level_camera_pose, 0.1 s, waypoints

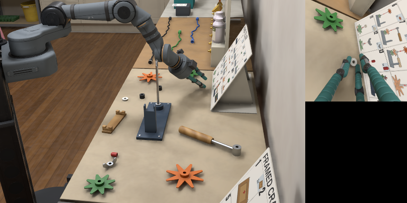R 203 753 1633, 61 67 42, 56 -74 38, 32. Base. Camera 792, -2 46 89, 100 4 0
R551688658561567542556426538032 B500500500

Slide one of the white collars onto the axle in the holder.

R548680655560568541556427538029
